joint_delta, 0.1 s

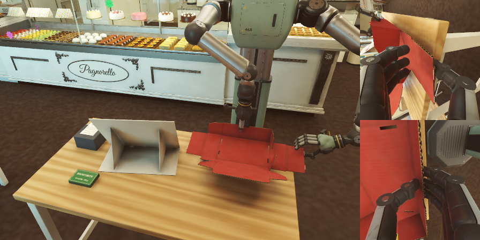R joints 87 9 -119 93 -62 2 -5, 438 -22 892, -11 -1 -99, -99 1 11, 0, tips 0 -8 144, 23 7 146, 0 7 147, -23 7 146. L joints 55 54 -104 66 -20 57 25, 476 255 843, 0 -89 -46, 1 46 -89, 35, tips 0 27 145, 23 -26 147, 0 -26 147, -23 -26 147. Torso joints 856. Base. Camera 1522 0 1642, -80 -25 -55, -28 96 -3

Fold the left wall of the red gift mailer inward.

R474464493362475650406500t500526484i500486493m500485493r500486493 L500500500500500501500501t500500500i500500500m500500500r500500500 B500500500
